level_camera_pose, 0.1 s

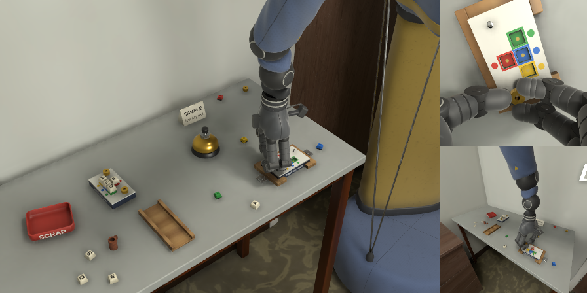R 122 895 1016, 0 100 0, 26 0 -97, 2, tips 0 -14 158, 15 12 159, -15 9 159. Camera 919, 0 64 77, 100 0 0
R531724504500600500526500403002t500500500i500500500m500500500

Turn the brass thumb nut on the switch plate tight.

R531724504500600500483500401000t500504498i500497498m500499499
